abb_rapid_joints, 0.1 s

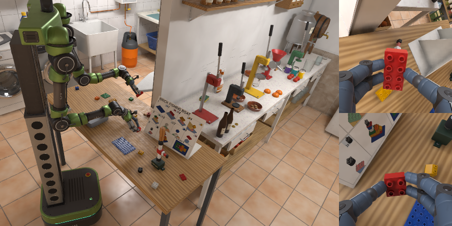R joints -14 -15 110 8 -44 114, 510 -167 121, 54 -37 -76, -48 -87 8, 25, tips 0 -21 144, 12 21 146, -12 21 146. L joints 21 10 83 78 -90 64, 611 213 170, 51 -49 -71, -7 -85 53, 25, tips 0 19 144, 12 -23 146, -12 -23 146. Torso joints 816. Base. Camera 134 -1497 1259, 34 74 -58, 94 -33 12
T_ROB_R: MoveAbsJ [-14.4,-15.3,110.0,7.6,-44.1,113.7], vmax, fine, tool0;
T_ROB_R: g_MoveTo 24.9;
T_ROB_R: Set_thumb [0.0,-21.0,144.0];
T_ROB_R: Set_index [11.5,20.9,146.4];
T_ROB_R: Set_middle [-11.5,21.0,146.3];
T_ROB_L: MoveAbsJ [20.5,10.2,82.6,78.1,-90.3,64.3], vmax, fine, tool0;
T_ROB_L: g_MoveTo 24.9;
T_ROB_L: Set_thumb [0.0,19.5,143.9];
T_ROB_L: Set_index [11.5,-22.5,145.7];
T_ROB_L: Set_middle [-11.5,-22.6,145.7];
Set_torso [815.8];
Set_base [0.0,0.0,0.0];

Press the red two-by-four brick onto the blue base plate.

T_ROB_R: MoveAbsJ [-14.5,-15.2,109.9,7.5,-44.1,113.8], vmax, fine, tool0;
T_ROB_R: g_MoveTo 9.8;
T_ROB_R: Set_thumb [0.0,9.1,129.0];
T_ROB_R: Set_index [11.5,-6.1,134.4];
T_ROB_R: Set_middle [-11.5,-5.9,134.3];
T_ROB_L: MoveAbsJ [20.6,10.3,82.4,78.2,-90.4,64.2], vmax, fine, tool0;
T_ROB_L: g_MoveTo 10.0;
T_ROB_L: Set_thumb [0.0,-7.1,131.6];
T_ROB_L: Set_index [11.5,4.9,133.9];
T_ROB_L: Set_middle [-11.5,4.9,133.9];
Set_base [-0.3,-0.9,0.1];
